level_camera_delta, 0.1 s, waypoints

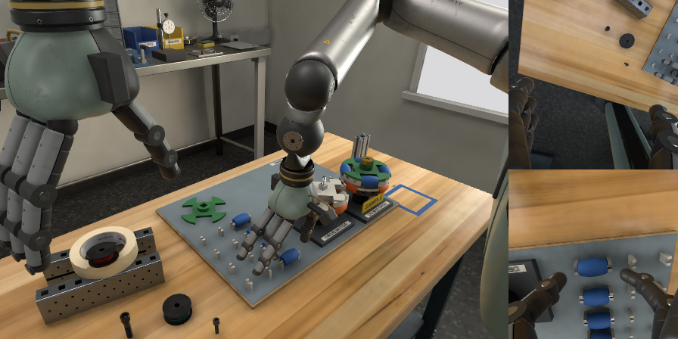R 73 451 511, -1 100 -1, -78 -2 -63, 61, tips 0 -40 145, 23 102 129, 0 39 147, -23 102 129. L -135 175 261, 0 100 0, 58 0 81, 126, tips 0 76 145, 23 -74 147, 0 -74 147, -23 -74 147. Base. Camera 513, 0 49 87, 100 0 0

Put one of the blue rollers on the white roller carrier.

R499517502499497501485t500508500i500500500m500492500r500500500 L500500501500500500500 B500500500
